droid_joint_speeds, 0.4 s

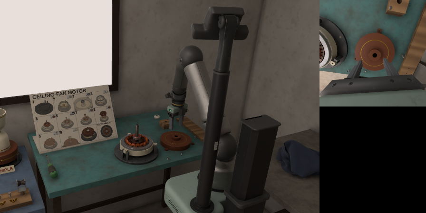R joints -13 33 -29 108 22 44 -43, 522 -83 911, -1 0 -100, 26 -97 0, 62. Torso joints 520. Camera -845 797 1748, 79 -45 -41, -47 -88 6

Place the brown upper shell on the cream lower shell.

[0.06, 0.05, 0.03, -0.01, 0.03, -0.04, -0.06, 0.43, 0.000]
